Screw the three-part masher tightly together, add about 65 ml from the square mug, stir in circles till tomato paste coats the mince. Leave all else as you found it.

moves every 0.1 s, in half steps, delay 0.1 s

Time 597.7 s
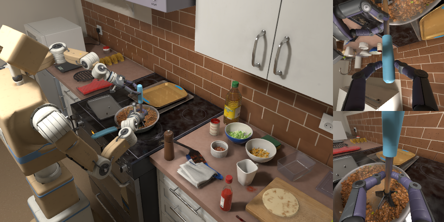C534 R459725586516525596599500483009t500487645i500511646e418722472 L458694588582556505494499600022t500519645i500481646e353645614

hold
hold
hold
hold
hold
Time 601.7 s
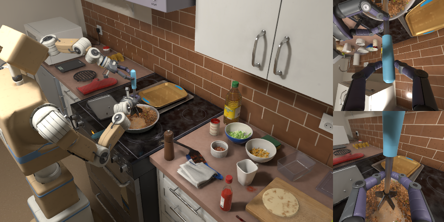C534 R452709601516525596599500483009t500487645i500512646e417717487 L451678604582557504495500600022t500520645i500481646e342637621

L497494494
hold
hold
hold
hold
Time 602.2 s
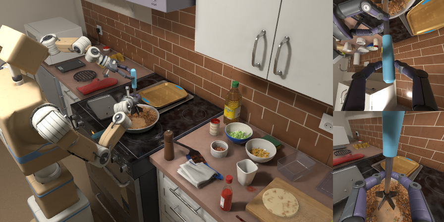C534 R452707600516525596599500483009t500487645i500512646e417717487 L451677602582557505495500600022t500520645i500481646e343636620

R499496499 L500496497
R500496500
L500498497
hold
hold
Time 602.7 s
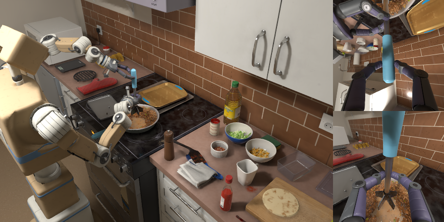C534 R453707600516525596599500483009t500487645i500512646e418717487 L452677602582557505495500600022t500520645i500481646e343636620

hold
hold
hold
hold
hold
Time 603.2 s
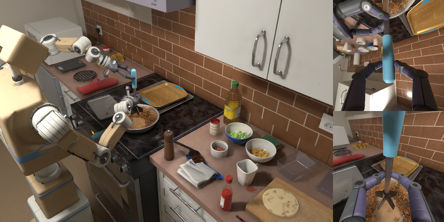C534 R452707600516525596599500483009t500487645i500512646e418717487 L452677602582557505495500600022t500520645i500481646e343636620

hold
hold
hold
hold
hold
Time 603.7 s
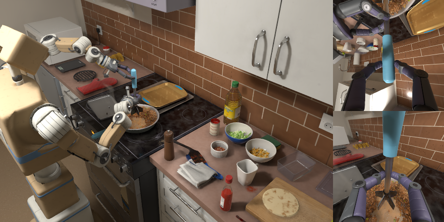C534 R452707600516525596599500483009t500487645i500512646e418717487 L452677602582557505495500600022t500520645i500481646e343636620

hold
hold
hold
hold
hold
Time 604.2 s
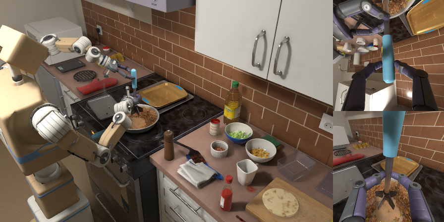C534 R452707600516525596599500483009t500487645i500512646e418717487 L452677602582557505495500600022t500520645i500481646e343636620

hold
hold
hold
hold
hold
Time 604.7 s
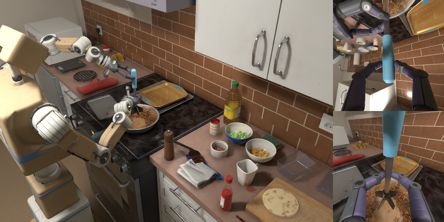C534 R452707600516525596599500483009t500487645i500512646e418717487 L452677602582557505495500600022t500520645i500481646e343636620

hold
hold
hold
hold
hold
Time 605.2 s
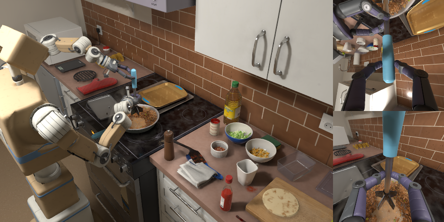C534 R452707600516525596599500483009t500487645i500512646e418717487 L452677602582557505495500600022t500520645i500481646e343636620

Rt500517492i500473485
Rt500502499i500497499
Rt500498500i500502500
Rt500496500i500503500
Rt500491500i500510500
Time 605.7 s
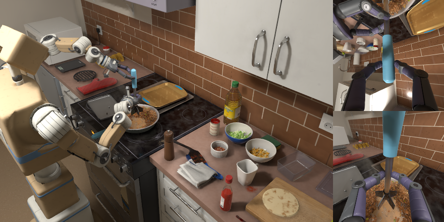C534 R452707600516525596599500483013t500485645i500514647e418717487 L452677602582557505495500600022t500520645i500481646e343636620

Rt500484500i500516499
Rt500490501i500512500
hold
Rt500501500
Rt500501500
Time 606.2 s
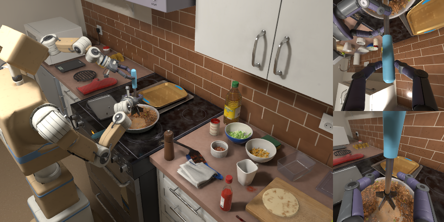C534 R452707600516525596599500483041t500471646i500528646e417717487 L452677602582557505494500600022t500520645i500481646e343636620

hold
hold
R496496490
R494492473
R492484456 L491496503
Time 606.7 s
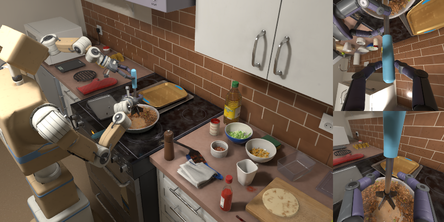C534 R452707599516525596599500483040t500472646i500528646e417717487 L452677602582557505494500600022t500520645i500481646e343636620

R489476442 L478494512500496500500
R488468437 L465490524500492500500
R488462437 L452488537500486500500
R489456442 L439488546500480500500e457488521
R491450446 L430488554500476500500e451484521
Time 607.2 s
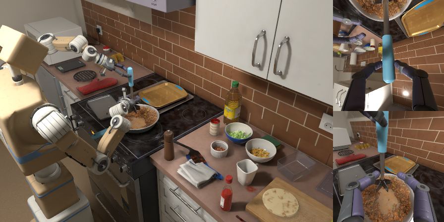C534 R450700584517525596599500483040t500472646i500528646e417720479 L445676608582557510489500599022t500520645i500481646e338635624

R490452452 L426488558500474500500
R493462463 L424488557500474500500
R495472474 L424488557501474501500
L427492557500474503500
L426494558499474501500
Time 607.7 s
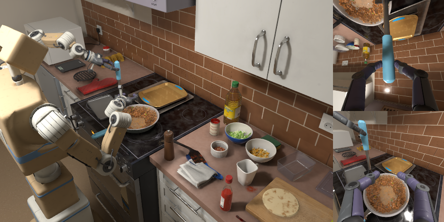C534 R448690573516524596599500483040t500472646i500528646e426717476 L425673624578556529465500594022t500520645i500481646e323632629

L424494560500472500500e453492508
L424496560500472500500e456492506
R499496496 L427498557501474501500e459498506
L426500558501474501500e455496504
L426504558501478501500e448496502
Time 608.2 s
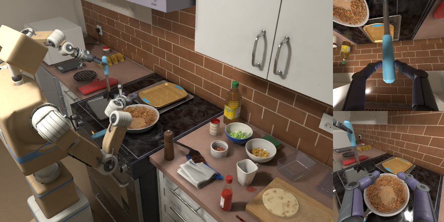C534 R448690573516525596599500483040t500472646i500528646e427717476 L404673641568556547443500582022t500520645i500481646e309631632

L429514556500482500500e443510504
L437536547500488500500
L455554534500494500500
L475562518500496500500
L490560504
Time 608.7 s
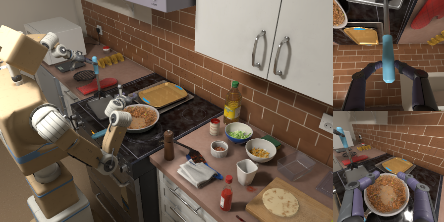C534 R448690573516525596599500483040t500472646i500528646e427717476 L387681656561556556432500574022t500519645i500481646e294637633

L497544497
L499526496
L499510496
hold
Lt500470485i500544472
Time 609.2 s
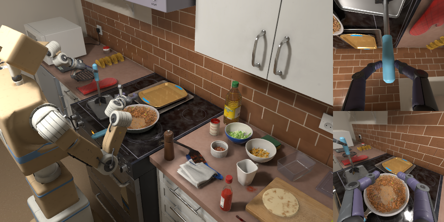C534 R448690573516525596599500483040t500472646i500528646e427717476 L386693657560556557432500573022t500519645i500481646e292643635

hold
hold
hold
R502498496 L502494496
hold
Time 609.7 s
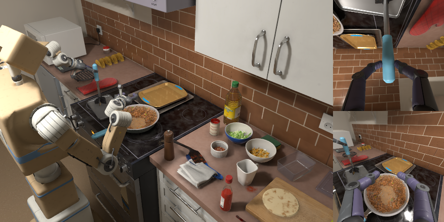C534 R448690573516525596599500483040t500472646i500528646e427717476 L386693657560556556432500573022t500519645i500481646e292643635

R500498494 L500496494
L500496494
hold
hold
hold
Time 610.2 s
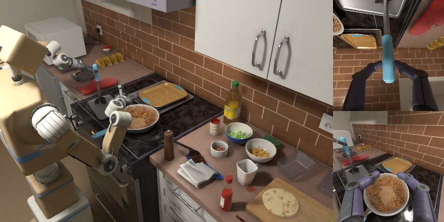C534 R448690573516525596599500483040t500472646i500528646e427717476 L386693657560556556432500573022t500519645i500481646e293643635

hold
hold
L499498496
L499502496
L499504496
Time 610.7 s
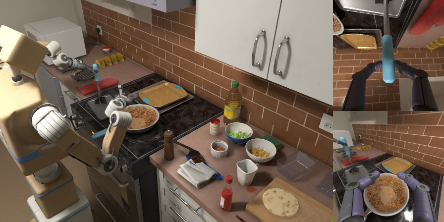C534 R448690573516525596599500483040t500472646i500528646e427717476 L386693657560556556432500573022t500519645i500481646e293643635

L500506497
L500506497
L499506496
L499506496
L499508496
